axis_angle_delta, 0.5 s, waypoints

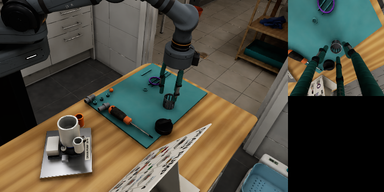R 515 452 81, 0 0 -100, -1 100 0, 57. Base. Camera 880 -180 672, -47 60 -65, 74 67 8

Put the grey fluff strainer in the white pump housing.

position: 0.2 -0.1 -2.1; rotation: 0.51 -0.37 0.77 0.2
base: 0.0 0.0 0.0
